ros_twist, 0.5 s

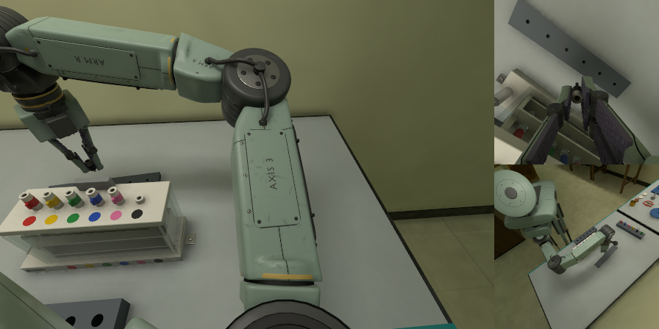R 388 499 129, 0 1 -100, 95 -32 0, 12. Base. Head 26 46. Camera 228 35 481, 62 30 -72, 44 -90 0

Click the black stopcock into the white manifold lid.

twist: {linear: {x: -0.002, y: -0.142, z: 0.116}, angular: {x: 0.00, y: 0.00, z: 1.57}}
gripper: {position: 0.007}
cmd_vel: {linear: {x: 0.000, y: 0.000}, angular: {z: 0.000}}
head: {pan: 0.00, tilt: 0.00}
